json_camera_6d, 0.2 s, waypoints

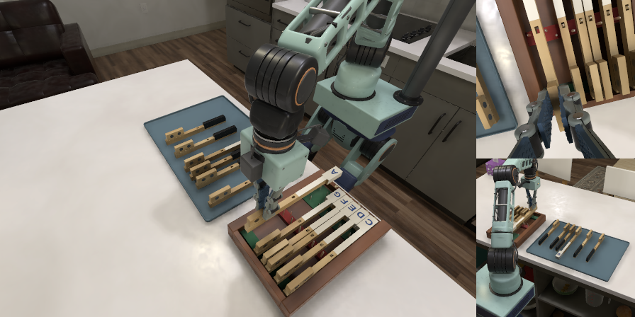R 56 98 498, 1 70 72, 56 59 -58, 11. Base. Camera 562, -1 -69 -72
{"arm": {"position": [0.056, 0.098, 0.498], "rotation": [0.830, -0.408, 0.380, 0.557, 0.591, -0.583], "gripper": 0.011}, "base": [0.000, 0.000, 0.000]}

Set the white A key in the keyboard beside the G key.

{"arm": {"position": [0.060, 0.106, 0.498], "rotation": [0.830, -0.408, 0.380, 0.557, 0.588, -0.587], "gripper": 0.000}, "base": [0.000, 0.000, 0.000]}
